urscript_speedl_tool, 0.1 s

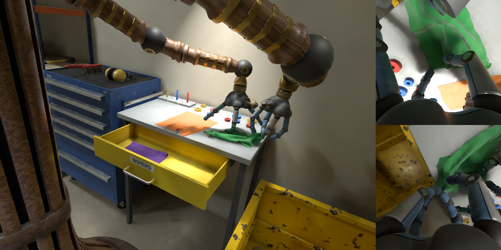R 381 422 908, -20 98 3, 16 0 99, 0, tips 0 -2 178, 43 0 179, 0 18 175, -42 0 179. L 268 445 1021, 2 100 -1, -25 0 -97, 41, tips 0 30 179, 146 0 157, 0 -30 179, -146 0 158. Base. Camera 1342, 3 41 91, 100 -8 0

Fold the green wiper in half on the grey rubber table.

speedl(in_tool([0.000, 0.000, 0.000, 0.00, 0.00, 0.00]), a=5) # right
rq_move(255) # right
set_thumb([0.000, 0.000, 0.000]) # right
set_index([0.000, 0.000, 0.000]) # right
set_middle([0.000, 0.000, 0.000]) # right
set_ring([0.000, 0.000, 0.000]) # right
speedl(in_tool([0.001, 0.001, 0.032, 0.00, 0.00, 0.00]), a=5) # left
rq_move(202) # left
set_thumb([0.000, 0.000, 0.000]) # left
set_index([0.000, 0.000, 0.000]) # left
set_middle([0.000, 0.000, 0.000]) # left
set_ring([0.000, 0.000, 0.000]) # left
set_base([0.000, 0.000, 0.00])
